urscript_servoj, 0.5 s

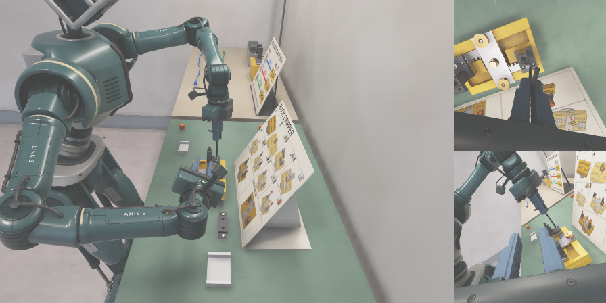R joints 15 71 -24 96 -19 73 -74, 400 -261 234, 6 100 -3, 93 -6 -37, 24. L joints 103 13 -105 94 -79 78 -134, 432 -3 172, 1 2 -100, 53 84 2, 4. Torso joints 422. Base. Camera 435 -957 705, 3 85 -53, 100 -1 5
servoj([0.2531, 1.2453, -0.4159, 1.6833, -0.3296, 1.2737, -1.2919]) # right
rq_move(198) # right
servoj([1.7938, 0.2206, -1.8240, 1.6372, -1.3799, 1.3698, -2.3360]) # left
rq_move(245) # left
set_torso([0.422])
set_base([0.000, 0.000, 0.0000])

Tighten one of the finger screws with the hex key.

servoj([0.2546, 1.2461, -0.4156, 1.6840, -0.3292, 1.2734, -1.2898]) # right
servoj([1.7855, 0.2180, -1.8182, 1.6320, -1.3800, 1.3805, -2.6405]) # left
rq_move(255) # left
set_torso([0.421])
